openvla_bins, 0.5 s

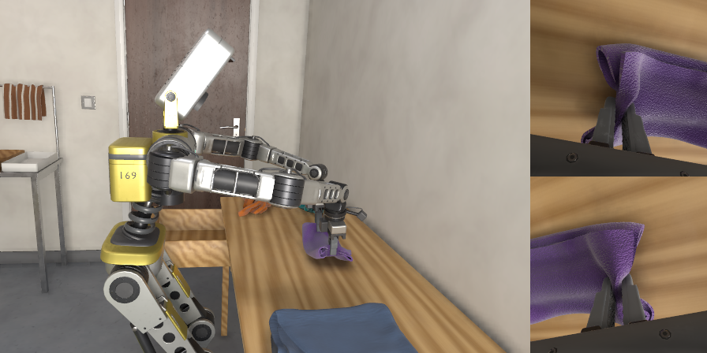R 219 238 1300, 1 92 40, 10 40 -91, 10. L 200 192 1488, 3 100 9, 9 9 -99, 10. Base. Camera 1363, 5 -97 -24

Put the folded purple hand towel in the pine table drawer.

117 90 113 126 148 131 12 133 91 115 128 148 131 12 128 128 128
